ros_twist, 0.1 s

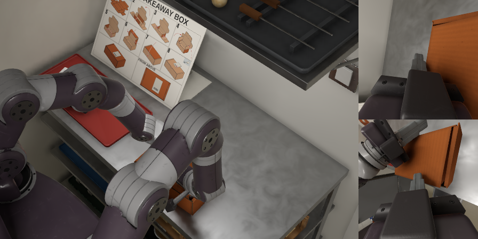R 429 -23 110, 22 64 -74, 27 -77 -58, 0. L 561 20 68, 61 -42 -67, -75 -6 -65, 0. Base. Camera -165 -621 1311, 46 47 -75, 71 -71 0

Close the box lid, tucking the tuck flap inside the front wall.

right_twist: {linear: {x: 0.029, y: 0.007, z: -0.046}, angular: {x: 0.00, y: 0.01, z: 0.09}}
right_gripper: {position: 0.000}
left_twist: {linear: {x: 0.000, y: 0.000, z: 0.000}, angular: {x: 0.00, y: 0.00, z: 0.00}}
left_gripper: {position: 0.004}
cmd_vel: {linear: {x: 0.000, y: 0.000}, angular: {z: 0.00}}
